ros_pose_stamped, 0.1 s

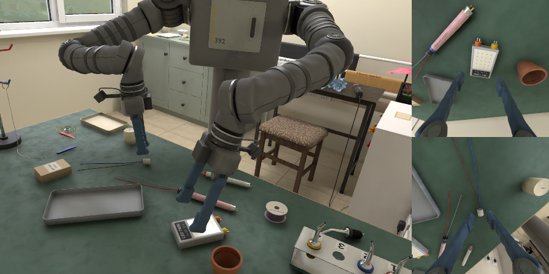R 433 -227 62, -4 12 -99, -97 -26 0, 30. L 695 -42 70, 16 -30 -94, 89 46 0, 80. Camera 1206 18 491, -90 -7 -44, -12 99 7
right_pose: {position: {x: 0.4332, y: -0.2268, z: 0.0619}, orientation: {x: -0.792, y: 0.608, z: 0.051, w: 0.037}}
right_gripper: {position: 0.0297}
left_pose: {position: {x: 0.6950, y: -0.0416, z: 0.0698}, orientation: {x: 0.512, y: 0.842, z: -0.090, w: 0.147}}
left_gripper: {position: 0.0802}

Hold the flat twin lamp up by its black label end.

right_pose: {position: {x: 0.4335, y: -0.2267, z: 0.0612}, orientation: {x: -0.790, y: 0.609, z: 0.050, w: 0.039}}
left_pose: {position: {x: 0.6955, y: -0.0421, z: 0.0682}, orientation: {x: 0.510, y: 0.842, z: -0.090, w: 0.149}}
